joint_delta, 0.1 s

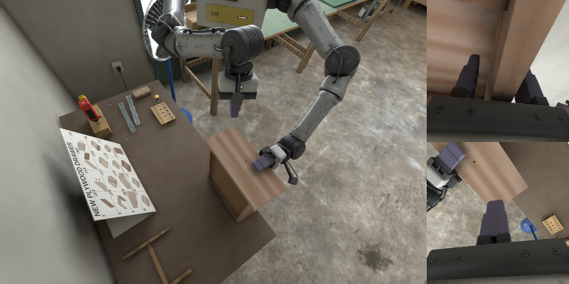R joints 82 -8 -56 57 52 -103 -141, 638 92 1281, 25 6 -97, 25 -97 0, 0. L joints 80 35 -122 66 -107 -41 110, 713 203 1089, 69 -72 0, 0 0 100, 50. Torso joints 501. Base. Camera 1017 84 1700, -53 -6 -85, -19 98 5

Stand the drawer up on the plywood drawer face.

L500499499498499499503460 B500500500
